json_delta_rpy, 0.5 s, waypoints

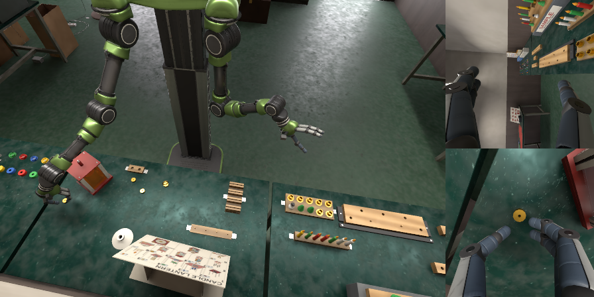R 632 -530 46, 0 0 -100, -59 81 0, 30, tips 0 -24 145, 12 23 147, -12 23 147. L 339 663 363, 49 86 -14, -7 -12 -99, 126, tips 0 75 145, 12 -74 147, -12 -74 147. Base. Camera 1005 312 1176, -58 -4 -81, -11 99 3

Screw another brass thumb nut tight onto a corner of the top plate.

{"right": {"position": {"x": -11.7, "y": -10.3, "z": -25.6}, "rotation": {"roll": 0.1, "pitch": 0.1, "yaw": -4.9}, "thumb": {"thumb_x": 0.0, "thumb_y": -0.1, "thumb_z": 0.0}, "index": {"index_x": 0.0, "index_y": 0.9, "index_z": -0.1}, "middle": {"middle_x": 0.0, "middle_y": 0.6, "middle_z": -0.1}}, "left": {"position": {"x": 0.2, "y": -0.1, "z": -0.6}, "rotation": {"roll": -0.1, "pitch": 0.0, "yaw": 0.0}}, "base": {"forward": -0.1, "left": 0.1, "turn_left": 0.0}}
